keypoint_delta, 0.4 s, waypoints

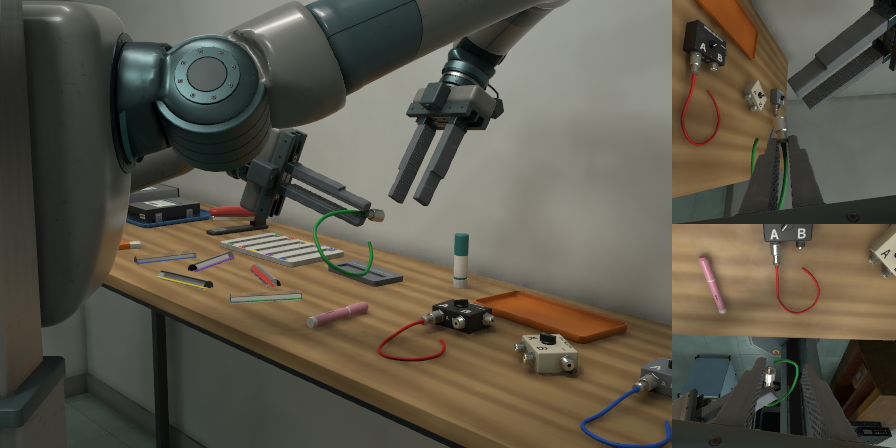R 107 220 1288, -42 82 -38, 57 -8 -81, 44. L 31 240 1258, 85 34 -40, 33 -94 -11, 12. Camera 1218, 0 20 98, 100 0 0

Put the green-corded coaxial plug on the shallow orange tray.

R477485514504498488503499499 L501500499495511502503488500
